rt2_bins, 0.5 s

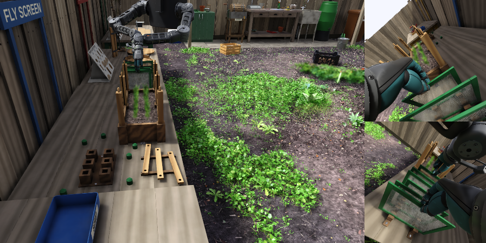R 535 104 931, 5 3 -100, 76 65 6, 0, tips 15 40 124, 23 53 125, 6 53 126, -10 40 63. L 700 241 930, 8 7 -99, -76 -64 -10, 0, tips 15 -41 124, 23 -56 125, 6 -56 125, -10 -40 65. Base. Camera 2063 1474 1481, -75 -47 -47, -54 84 2

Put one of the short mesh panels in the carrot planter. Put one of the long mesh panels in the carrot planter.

0 106 119 182 126 130 170 255 128 127 129 128 128 128 128 128 128 128 128 126 143 147 209 126 129 128 255 130 119 119 127 134 123 127 134 123 128 128 125 128 128 128
